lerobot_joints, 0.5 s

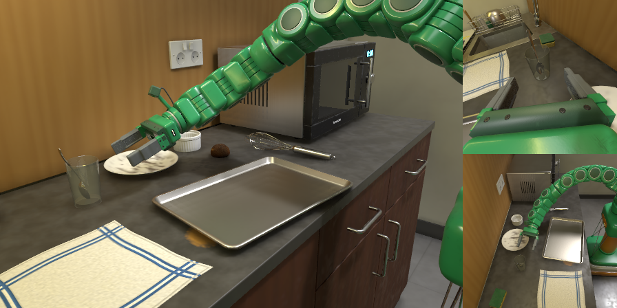R joints -41 18 24 17 60 16 58, 776 445 97, 24 90 -37, 97 -26 0, 94. Camera 68 906 374, 61 -72 -33, -77 -64 -2
{"j1.pos": -41.4, "j2.pos": 17.8, "j3.pos": 24.2, "j4.pos": 17.4, "j5.pos": 59.8, "j6.pos": 16.0, "j7.pos": 57.8, "grip.pos": 100}

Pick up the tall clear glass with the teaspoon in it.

{"j1.pos": -47.7, "j2.pos": 21.2, "j3.pos": 22.7, "j4.pos": 14.2, "j5.pos": 67.3, "j6.pos": 16.9, "j7.pos": 61.2, "grip.pos": 100}
